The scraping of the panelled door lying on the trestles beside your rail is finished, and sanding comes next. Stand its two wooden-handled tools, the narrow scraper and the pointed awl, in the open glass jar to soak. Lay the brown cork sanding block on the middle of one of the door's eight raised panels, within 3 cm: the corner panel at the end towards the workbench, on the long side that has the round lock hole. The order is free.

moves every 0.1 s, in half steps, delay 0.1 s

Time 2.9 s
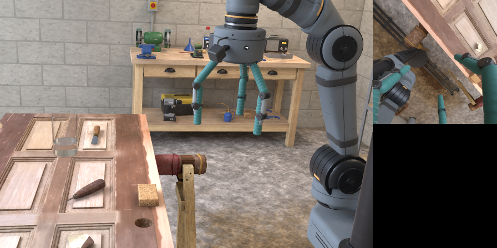C518 R527571473499600500401499484128e576529480

B502500502
B505500507
B510500513
B516500519
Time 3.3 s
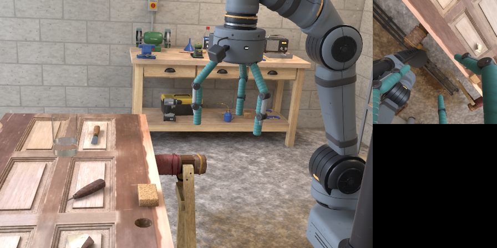C518 R527571472499600500401499483128e576529480

B521499525
B526498531
B531498536
B537497542
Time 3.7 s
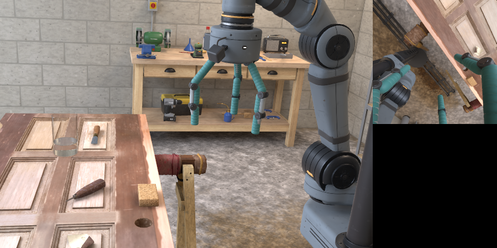C518 R525571474499600500404499474128e573529486

B542495547
B546493551
B550490556
B554487560
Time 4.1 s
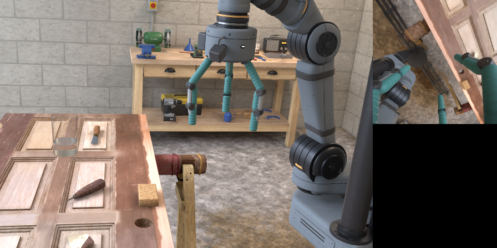C518 R523571477499600500409499459128e569529497

B558484563
B561480566
B563476568
B564472570
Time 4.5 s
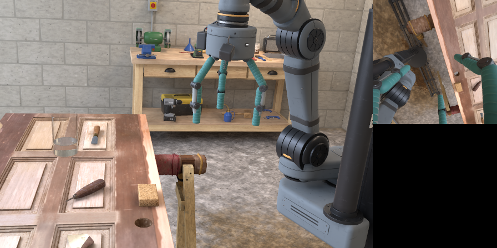C518 R524571484499600500418499442128e566529512

B565467571
B564463572
B562460573
B559457573
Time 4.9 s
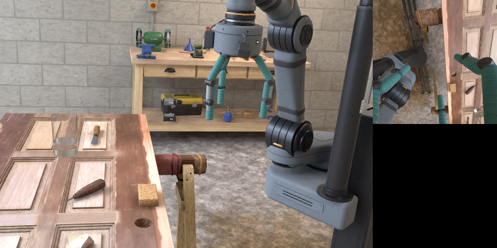C518 R529571493499600500431499428128e564529526

B556454572
B553452571
B548451569
B543450567
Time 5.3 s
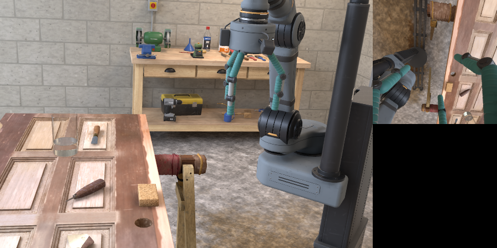C518 R540571508499600500450499413128e566529550

B539451563
B534453560
B529455557
B525458553
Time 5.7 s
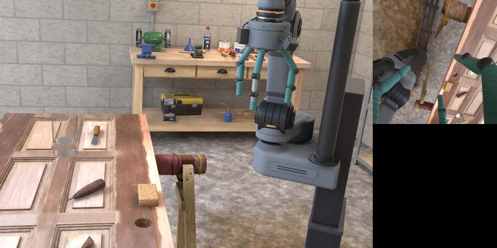C518 R551571521499600499467499406128e569529567

B521461549
B516465543
B513469538
B511474533
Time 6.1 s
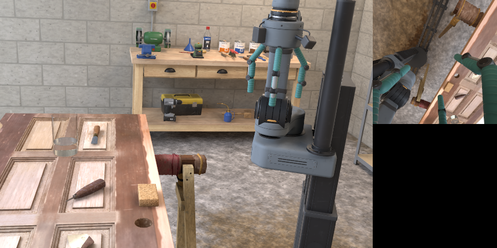C518 R561571530499600499480499402128e572529579

B508478527
B506483521
B504488515
B502493509
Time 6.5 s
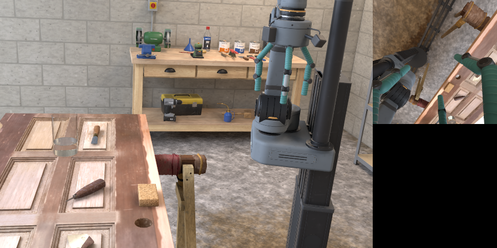C518 R567571536500600499486499401128e574529585

hold
hold
R475516510500498500460
R449532527500494500460
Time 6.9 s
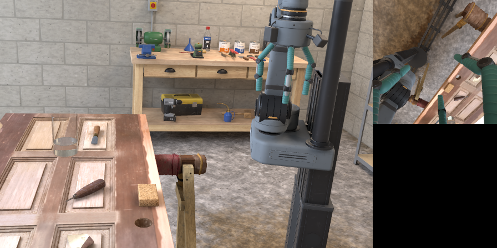C518 R565572536499600499487499401127e573528587

R430542540501492498460
R419548543501490498460
R417552544501490498460
R417552544500490500461
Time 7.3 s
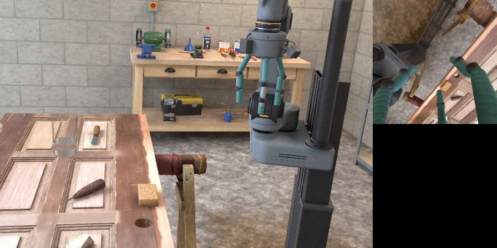C518 R549583545501600500495500400096e567527597

R417550544500490500500
R417550544500492500500
R415552543500492500500
R417552544500490500500
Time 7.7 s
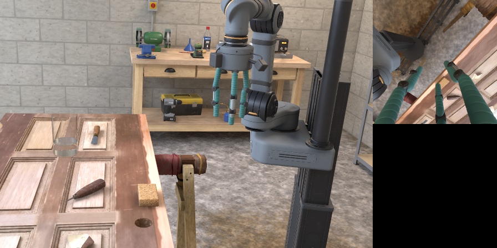C518 R530594554501600501502501400066e561527603

R417550544500490500500
R417550544500490500500
R417550544500490500500
R416552542500490500500
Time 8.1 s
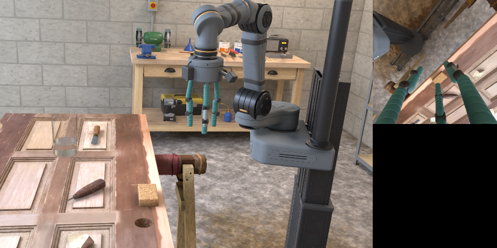C518 R512605564502600501510501400066e551528605

R416552542500490500500
R417552544499490502500
R417552544499492502500
R417550544500492500500
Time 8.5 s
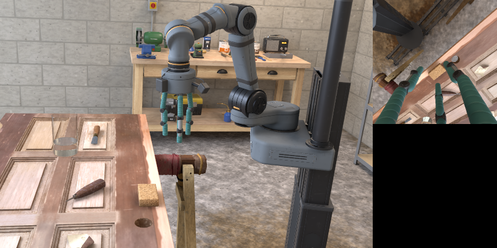C518 R496615572503600502516501401066e542530605

R415550543500490500500
R416552542499490502500
R416552542501490503500
R416552542501490503500
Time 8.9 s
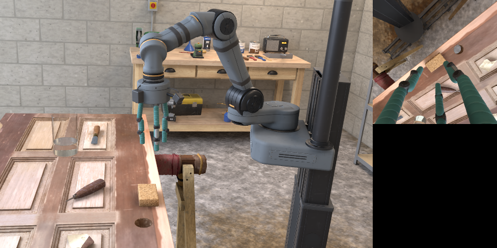C518 R476628582503600503524502403066e523537606

R415552543499490502500
R413552542499490502500
R415552543499490502500
R416552542501490503500
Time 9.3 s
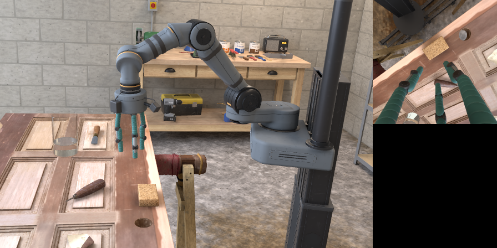C518 R458639592504600503531502405066e507547609

R414552541501490503500
R417554540499490502500
R432562536499492502500
R449566527501494503500
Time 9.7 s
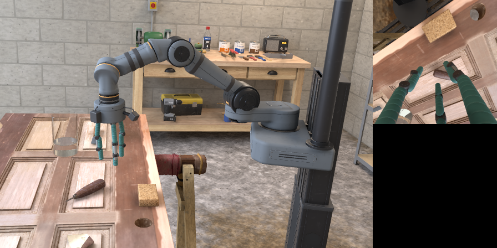C518 R441652601504600504538502407066e493563612

R472556511
R490542502
R499524497
R500512500
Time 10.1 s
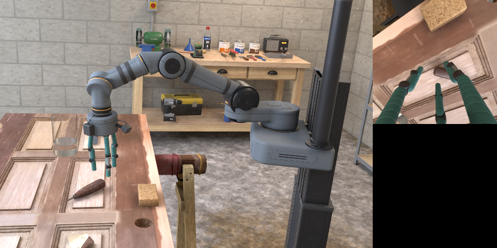C518 R438662603503600504539503408066e490569613

hold
hold
hold
hold
R489512510500498500500
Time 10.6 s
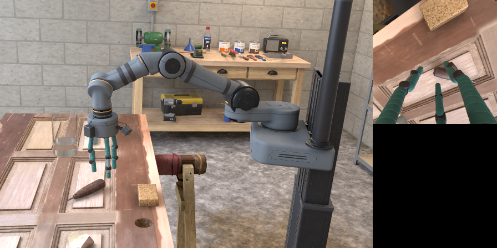C518 R438662603503600504539503408066e490569613

R480528519
R482544518498498499500
R494550508
R501544503
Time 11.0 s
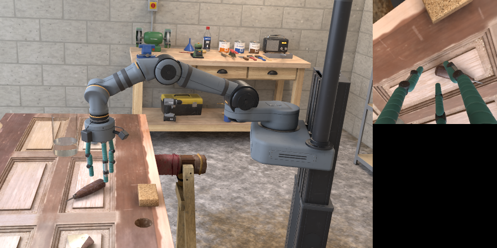C518 R435670606504600504540502409066e486576615

R503534499
R500518500
hold
R500500500
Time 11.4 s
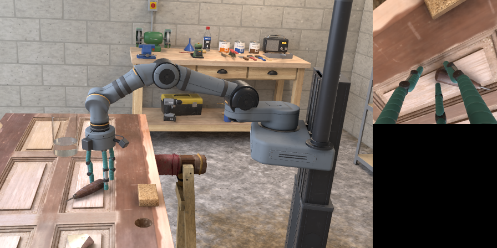C518 R435675606503600504540502409066e486578615

R501500498500500500461
hold
hold
hold
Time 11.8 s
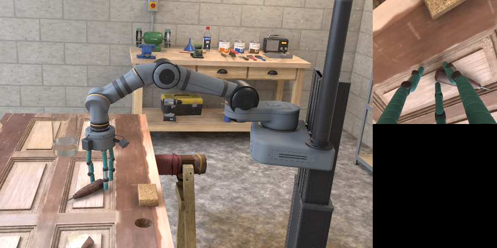C518 R435675606503600504540502409053e486578614

hold
hold
hold
hold
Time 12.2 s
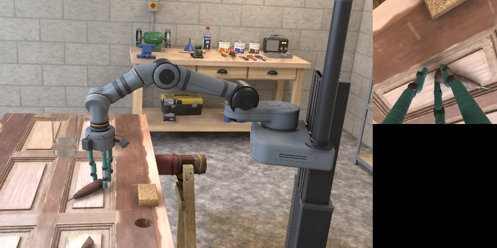C518 R435675606503600504540502409040e486578614

R500496500
R500472500
R501444498
R510424503
R518420504
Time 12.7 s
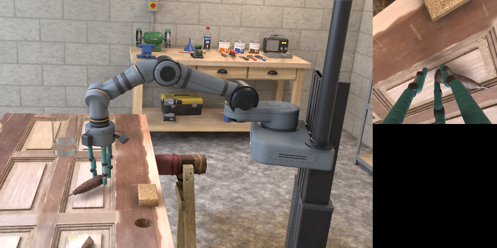C518 R435667606503600504541502409040e488572615

R518430504
R514450502
R508474502
hold
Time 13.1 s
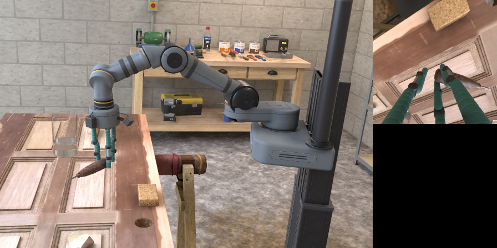C518 R439654606503600504540502409040e492564616

hold
hold
R487476518510490503500
R471452537519478507500
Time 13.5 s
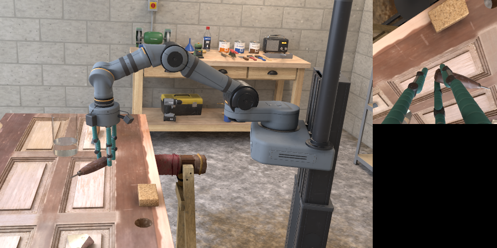C518 R439653607503600505541503409040e492564616

R461432550525470508500
R455426556529466509500
R452422559531466508500
R450422558533464509500
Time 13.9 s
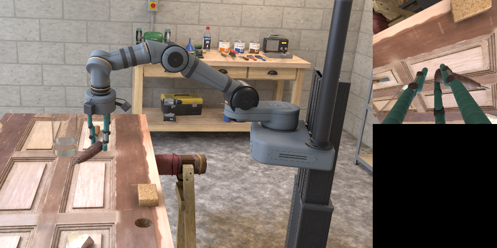C518 R431641616495598520557519420040e492564615

R449422560533464509500
R446424561533462509500
R446426563535462510500
R441428563534462512500
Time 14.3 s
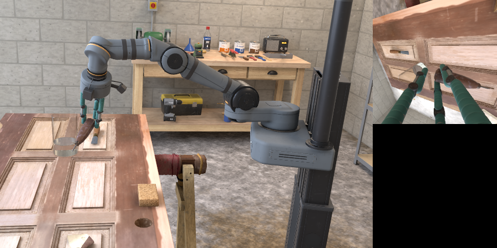C518 R419622631479588542575542449040e492564614

R439432562534462512500
R439434562532460511500
R437440561532460511500
R437444561532460511500
